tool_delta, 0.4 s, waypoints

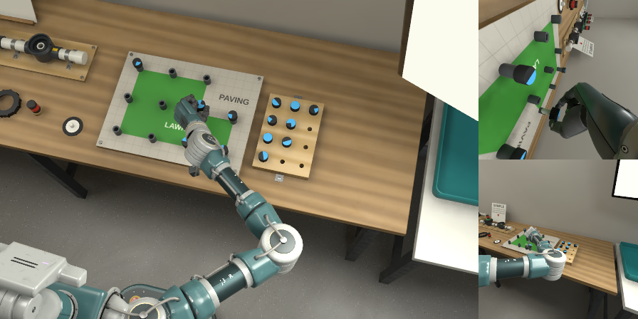R -202 1387 659, 36 58 73, -90 0 44, 13, tips 15 27 124, 15 65 126, 7 44 67, -10 41 60, -21 41 54. Base. Camera 1489, -6 94 33, 100 6 0

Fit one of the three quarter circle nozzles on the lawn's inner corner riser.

R506520506493500495487t501504499i501496499m500500499r500501499l500500500 B500500500
